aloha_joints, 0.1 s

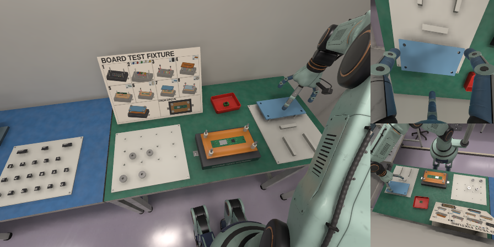R joints 37 33 75 8 64 -109, 452 -349 126, -1 1 -100, 37 93 0, 139, tips 0 -78 147, 67 39 147, -67 39 147. Torso joints 165. Base. Head -10 56. Camera 50 197 643, 55 -10 -83, -17 -98 0
[0.654, 0.584, 1.308, 0.132, 1.113, -1.901, 0.98, 0.000, -0.078, 0.147, 0.067, 0.039, 0.147, -0.067, 0.039, 0.147, 0.165, 0.000, 0.000, 0.000, -0.175, 0.976]

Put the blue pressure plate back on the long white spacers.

[0.678, 0.702, 1.188, 0.138, 1.109, -2.163, 0.99, 0.000, -0.078, 0.147, 0.068, 0.039, 0.147, -0.068, 0.039, 0.147, 0.165, 0.000, 0.000, 0.000, -0.174, 0.976]
